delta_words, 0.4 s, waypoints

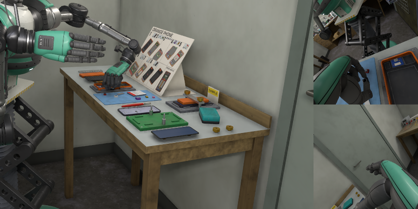R -180 187 1078, 60 20 78, 80 -9 -59, 96, tips 15 -12 123, 21 106 124, 4 106 125, -13 107 122, -28 104 102. L -170 511 1759, -3 100 -1, 71 3 70, 3, tips 18 -33 106, 18 -59 107, 7 -43 69, -10 -41 62, -21 -40 56. Camera 1354, 2 31 95, 100 -7 0

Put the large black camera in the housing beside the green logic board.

R right 0 tipaway 0 L right 24 up 16 away 87 tipaway 8 cw 11 tipright 2 close 2t500499500i500502499m500500500r500500500l500500500
